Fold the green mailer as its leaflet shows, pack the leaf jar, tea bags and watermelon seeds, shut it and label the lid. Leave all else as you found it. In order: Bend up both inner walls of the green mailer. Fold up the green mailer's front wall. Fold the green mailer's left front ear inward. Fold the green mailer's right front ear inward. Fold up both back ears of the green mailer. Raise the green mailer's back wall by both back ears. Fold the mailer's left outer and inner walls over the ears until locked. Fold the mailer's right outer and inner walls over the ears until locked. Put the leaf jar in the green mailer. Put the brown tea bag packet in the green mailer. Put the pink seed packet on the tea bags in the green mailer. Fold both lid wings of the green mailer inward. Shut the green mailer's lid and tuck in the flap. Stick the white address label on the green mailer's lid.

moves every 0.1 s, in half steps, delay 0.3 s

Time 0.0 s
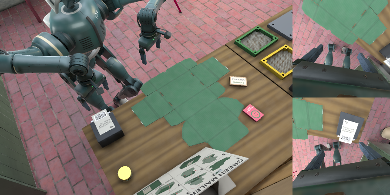C557 R429686370501600500443500418110e354621372 L488687431501600500444500417110e502650503

hold
B501501499
B502505496
B504510492
B506515488
B507519484
B509523480
B511526477
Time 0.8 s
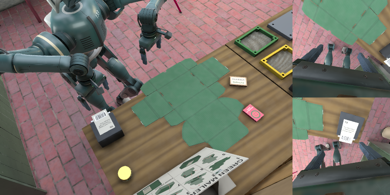C557 R429686371501600500442500418110e355621375 L490687431501600500443500418110e506650503

B513530474
B514533472
B515535471
B515536470
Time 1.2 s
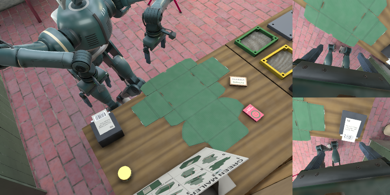C557 R432686375501600500437500422110e358621384 L496687431501600500438500422110e517650501

B516537468
B516537468
B516537468
B515536469
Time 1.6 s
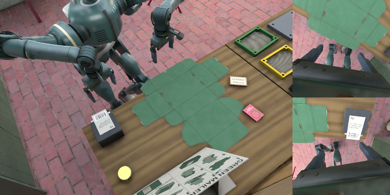C557 R436686380501600500430500428110e363621396 L505687430501600500431500428110e532650498

B515534470
B514532472
B513531474
B511528477
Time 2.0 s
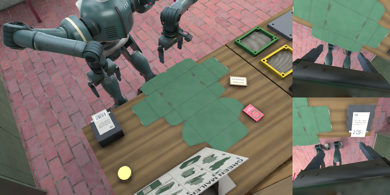C557 R441686385501600500424500435110e369621407 L514688429500600500424500434110e547650494

B509523480
B508519483
B506515487
B504510492
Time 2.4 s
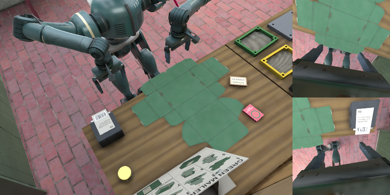C557 R445686389501600500419500441110e375621416 L521687427500600500420500440110e558650490

B502505496
hold
hold
hold
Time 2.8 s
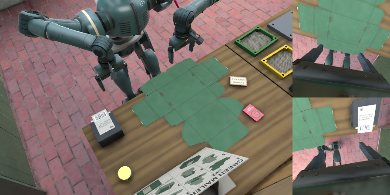C557 R446686391501600500417500444110e377621419 L524687426500600500418500443110e563650488

hold
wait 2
R497496497499502498500
R492492495499506496500
R486488492500510496500
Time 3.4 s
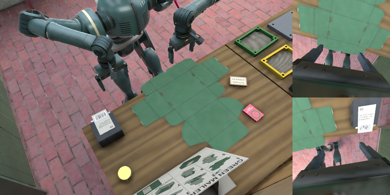C557 R446686390501600500417500444110e377621419 L524687426500600500418500443110e562650488

R481486490500512494500
R479484489499514492500e472508515
R474480488498514490500e467508519
R472478487499516487500e462514519
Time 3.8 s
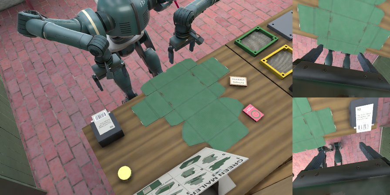C557 R444684389504600499414503449110e374622420 L524687426500600500418500443110e562650488

R469478486501520487500e457520516
R467478487501522485500e455526517
R465478488502522482500e454530520
R466480489504522481500e453538518
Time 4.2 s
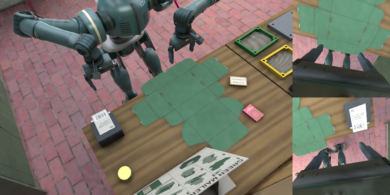C557 R438679386513599498409511460110e365626424 L524687426500600500418500443110e562650488

R466480489505522479500e454544515
R469482491506520476500e456550515
R473486496508518476500e459554511
R478490498510518475500e464560507
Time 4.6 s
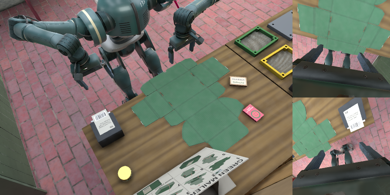C557 R430675384527596497406526476110e355634428 L524687426500600500418500443110e562650488

R484492498512516474500
R493492498513512473500
R502492499513508473500
R510494503514506475500e496570478
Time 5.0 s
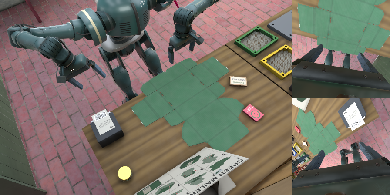C557 R426672383545589499411544490110e347647430 L524688426500600500418500443110e562650488

R519492505514502475500e503570473
R529490508515498477500e512564465
R536488510516494479500e522558462
R545492511513490482500e532552456 Le500500500
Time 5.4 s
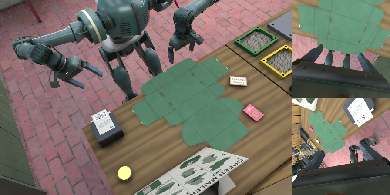C557 R428670383561579506421561500110e346662426 L524687426500600500418500443110e562650488

R556506506511486489500e541546450 Le499502498
R564526499509484496500e548534447
R569546495506484504500e550522451
R569558495502484510500e553518454
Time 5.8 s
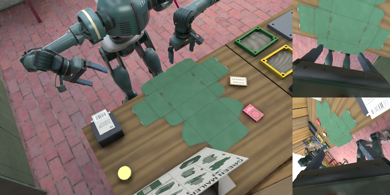C557 R438669385570570518429571501110e352673416 L524687426500600500418500443110e562650487

R566560500497484514500e551508459
R566560505496484517500e555498460
R562554506494484517500e553494465
R559550508490482519500e554488467
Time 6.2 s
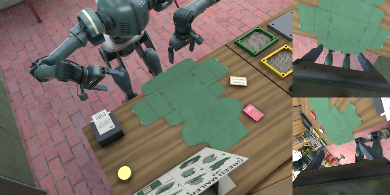C557 R453681385562573528425566493110e364677406 L524687426500600500418500443110e562650487

R552550508488482520500e554478468
R548546507486484520500e551472472
R541542506484486521500e549474477
R534538504483486522500e549470481 Le500494500
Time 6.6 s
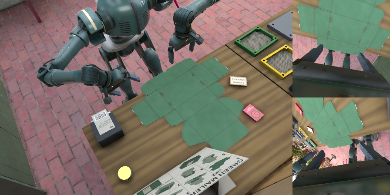C557 R465692387547583530418554479110e375674399 L524688426500600500418500443110e562650487

R527536503483486522500e544468485
R520532497483488522500e543470488
R515526494484488519500e538466492
R507524491483490517500e530470495
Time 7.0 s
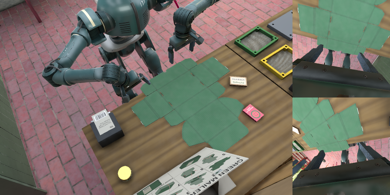C557 R473700388530593523414536464110e386668395 L524688426500600500418500443110e562649488

R501520487483490517500e525472497
R496518484483490517500e527470498
R494514483485492516500e522472500
R491510482486492514500e515480501
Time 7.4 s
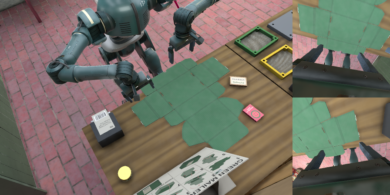C557 R475706386515598513414519453110e393662393 L524687426500600500418500443110e562649488

R489508483489492511500e509486501
R491506486491494510500e507486502
R494504490494496507500e509488501
R495502493495498504500
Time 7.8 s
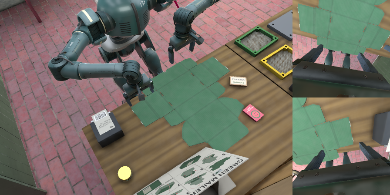C557 R473708382504600503416505447110e396657393 L524687426500600500418500443110e562649488

hold
hold
hold
R506510498502500499500 L532518511
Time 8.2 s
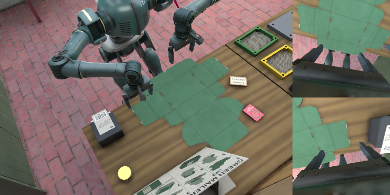C557 R472709381500600500416500445110e397655394 L524687426500600500418500443110e562649488

R510522494 L567536524499500503500
R512528493502500499500 L591550531
R509528495 L602556536499502503500
R506528493501500497500 L604558537499502503500
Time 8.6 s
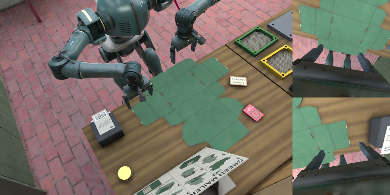C557 R473711380501600500416501445110e398656393 L530691428500600499418499443110e567652492

R507528495501500497500 L606558536
R505528496501500497500 L606558536499502503500
R503528497501500497500 L602558536
R501530497 L594570533498500501500
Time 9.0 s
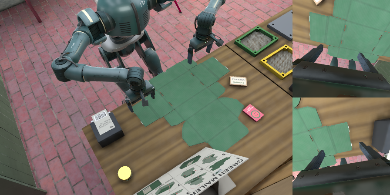C557 R474717379502600502416502445110e399659393 L552703436498600499417497444110e576661507

R502528499501500497500 L578580526498500501500e511530541
R502526499 L547570516e506522528
R500522500 L520550507500500500500
R500514500 L503532503
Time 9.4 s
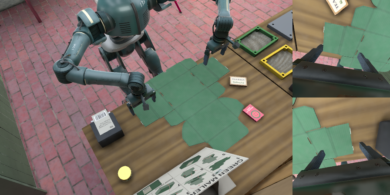C557 R475723378503600502417504445110e399662392 L572718443496600498417495445110e580669519

R500510500502500499500 L503520501498500501500
hold
L500502500
hold
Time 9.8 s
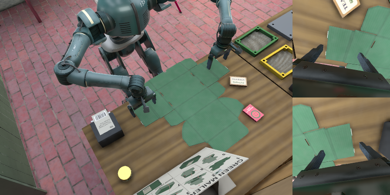C557 R475727378504600503417505445110e399664392 L575726444496600497417495445110e580671521

hold
R501518504 L498518505
R501536508 L497534510
R502548512 L496542512
R502544510 L496538512
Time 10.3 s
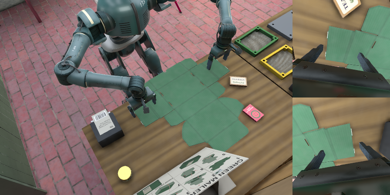C557 R475727378504600503417505445110e399664392 L575727444496600497417495445110e581672521

R500534506 L497530508
R501524504 L499522503
R503512501 L499512498
L499510498
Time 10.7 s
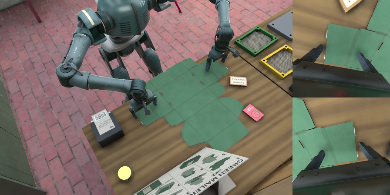C557 R475736380504600503417505445110e400668392 L574735447496600497417495445110e581675523

L499510498501500502500
hold
R503508503 L497508499
R512508508 L490508491
